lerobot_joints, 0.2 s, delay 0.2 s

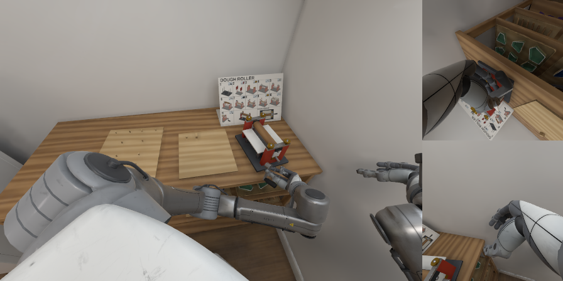R joints 27 35 -30 140 6 -101 111, 588 -188 307, 50 50 -70, 70 -71 -1, 50, tips 13 18 134, 25 84 135, 6 84 136, -11 84 132. L joints 30 -1 -59 85 -34 -108 -15, 565 51 98, 26 92 -28, -77 37 51, 15, tips 16 -34 134, 27 -64 136, 6 -66 135, -11 -47 61. Torso joints 850. Base. Head 36 47. Camera 120 45 689, 55 40 -73, 59 -81 0
{"right_j1.pos": 26.9, "right_j2.pos": 35.4, "right_j3.pos": -30.1, "right_j4.pos": 140.2, "right_j5.pos": 6.1, "right_j6.pos": -101.2, "right_j7.pos": 110.9, "right_grip.pos": 48, "right_thumb_x.pos": 13.2, "right_thumb_y.pos": 17.9, "right_thumb_z.pos": 133.8, "right_index_x.pos": 25.1, "right_index_y.pos": 83.7, "right_index_z.pos": 135.5, "right_middle_x.pos": 6.4, "right_middle_y.pos": 83.9, "right_middle_z.pos": 135.6, "right_ring_x.pos": -11.1, "right_ring_y.pos": 84.4, "right_ring_z.pos": 131.6, "left_j1.pos": 29.7, "left_j2.pos": -0.9, "left_j3.pos": -58.7, "left_j4.pos": 84.6, "left_j5.pos": -34.0, "left_j6.pos": -107.6, "left_j7.pos": -14.9, "left_grip.pos": 15, "left_thumb_x.pos": 15.8, "left_thumb_y.pos": -33.5, "left_thumb_z.pos": 133.8, "left_index_x.pos": 27.2, "left_index_y.pos": -64.4, "left_index_z.pos": 135.5, "left_middle_x.pos": 6.0, "left_middle_y.pos": -66.0, "left_middle_z.pos": 134.8, "left_ring_x.pos": -10.8, "left_ring_y.pos": -46.7, "left_ring_z.pos": 60.5, "t1.pos": 850.4, "forward.pos": 0.0, "left.pos": 0.0, "turn_left.pos": 0.0, "pan.pos": 36.1, "tilt.pos": 46.9}

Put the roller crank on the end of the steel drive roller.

{"right_j1.pos": 27.1, "right_j2.pos": 35.3, "right_j3.pos": -30.1, "right_j4.pos": 140.3, "right_j5.pos": 6.2, "right_j6.pos": -101.4, "right_j7.pos": 110.9, "right_grip.pos": 48, "right_thumb_x.pos": 13.4, "right_thumb_y.pos": 17.8, "right_thumb_z.pos": 133.8, "right_index_x.pos": 25.3, "right_index_y.pos": 83.2, "right_index_z.pos": 135.5, "right_middle_x.pos": 6.4, "right_middle_y.pos": 84.0, "right_middle_z.pos": 135.6, "right_ring_x.pos": -11.2, "right_ring_y.pos": 84.3, "right_ring_z.pos": 131.6, "left_j1.pos": 35.8, "left_j2.pos": -1.1, "left_j3.pos": -70.5, "left_j4.pos": 73.0, "left_j5.pos": -32.9, "left_j6.pos": -97.4, "left_j7.pos": -14.9, "left_grip.pos": 1, "left_thumb_x.pos": 17.8, "left_thumb_y.pos": -69.6, "left_thumb_z.pos": 117.8, "left_index_x.pos": 22.5, "left_index_y.pos": -44.7, "left_index_z.pos": 127.5, "left_middle_x.pos": 5.7, "left_middle_y.pos": -49.6, "left_middle_z.pos": 127.0, "left_ring_x.pos": -10.8, "left_ring_y.pos": -46.7, "left_ring_z.pos": 60.6, "t1.pos": 849.4, "forward.pos": 0.0, "left.pos": 0.1, "turn_left.pos": 0.0, "pan.pos": 36.0, "tilt.pos": 46.9}
